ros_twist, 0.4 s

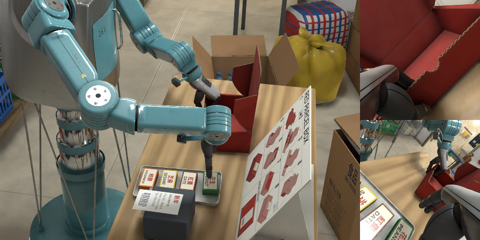R 504 -297 92, 0 0 -100, -13 99 0, 93, tips 15 -7 124, 21 101 126, 4 101 126. L 439 28 24, -13 -1 -99, -99 -10 13, 0, tips 17 -41 122, 22 -53 124, 6 -53 123. Base. Camera 660 -1488 1020, -16 82 -55, 98 20 0

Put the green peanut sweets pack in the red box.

right_twist: {linear: {x: 0.007, y: 0.002, z: -0.111}, angular: {x: 0.00, y: 0.00, z: -0.04}}
right_gripper: {position: 0.093}
right_thumb: {thumb_x: 0.000, thumb_y: 0.000, thumb_z: 0.000}
right_index: {index_x: 0.000, index_y: 0.000, index_z: 0.000}
right_middle: {middle_x: 0.000, middle_y: 0.000, middle_z: 0.000}
left_twist: {linear: {x: 0.000, y: 0.000, z: 0.000}, angular: {x: 0.00, y: 0.00, z: 0.00}}
left_gripper: {position: 0.002}
left_thumb: {thumb_x: -0.009, thumb_y: 0.068, thumb_z: 0.033}
left_index: {index_x: 0.006, index_y: -0.045, index_z: 0.021}
left_middle: {middle_x: 0.002, middle_y: -0.024, middle_z: 0.012}
cmd_vel: {linear: {x: 0.000, y: 0.000}, angular: {z: 0.000}}
